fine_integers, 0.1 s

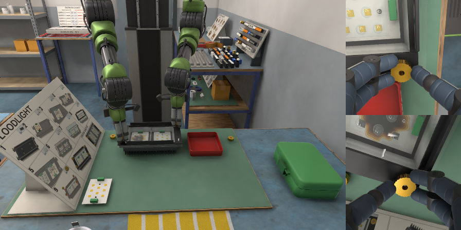R 478 -94 846, 1 1 -100, 91 42 1, 15, tips 0 -17 145, 12 16 146, -12 15 146. L 377 131 846, 0 0 -100, -99 15 0, 15, tips 0 17 145, 12 -15 146, -12 -16 146. Base. Camera 1183 71 1347, -87 4 -50, 5 100 1
47774,-9362,84596,-16894,-26477,-179,1500,0,-1680,14471,1152,1573,14605,-1151,1489,14571,37715,13123,84586,-20392,23831,2,1499,0,1667,14490,1151,-1470,14594,-1152,-1612,14574,0,0,0

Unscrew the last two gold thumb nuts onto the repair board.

47834,-9470,84605,-8093,-30363,-148,19,0,-152,13845,1151,564,14227,-1151,461,14196,37797,13121,84625,-26633,16449,-41,10,0,176,13917,1152,-554,14272,-1152,-545,14198,19,11,4
